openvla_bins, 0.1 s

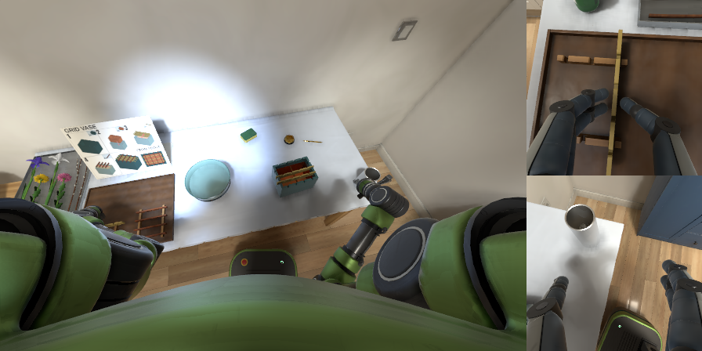R 446 80 744, 49 24 84, 50 72 -49, 126, tips 0 -75 146, 12 74 147, -12 74 147. L -796 246 850, -41 57 71, -21 -82 54, 16, tips 0 17 146, 12 -16 147, -12 -16 146. Base. Camera 909, 0 -48 -88

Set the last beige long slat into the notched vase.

128 128 128 128 128 128 255 128 128 128 128 128 128 128 128 128 127 129 129 128 128 128 31 128 128 128 128 128 128 128 128 128 128 128 128
